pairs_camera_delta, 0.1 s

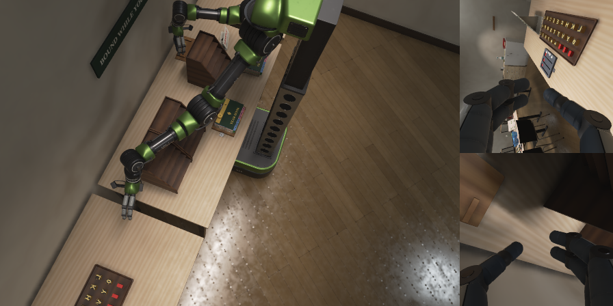R -274 -557 1867, 0 78 62, 44 56 -70, 34, tips 0 -26 145, 12 25 146, -12 25 147. L -411 250 1396, -15 99 2, -8 -3 100, 18, tips 0 18 146, 12 -17 147, -12 -17 147. Base. Camera 1723, 7 -35 -94

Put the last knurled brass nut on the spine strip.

R: position x=+10 y=-41 z=+55 rotation rx=+10.5 ry=-12.1 rz=-14.0 thumb thumb_x=+0 thumb_y=+1 thumb_z=+0 index index_x=+0 index_y=+0 index_z=+0 middle middle_x=+0 middle_y=+0 middle_z=+0 | L: position x=+0 y=+0 z=+0 grip=-1 thumb thumb_x=+0 thumb_y=+0 thumb_z=+0 index index_x=+0 index_y=+0 index_z=+0 middle middle_x=+0 middle_y=+0 middle_z=+0 | base forward=+0 left=+0 turn_left=+0.0
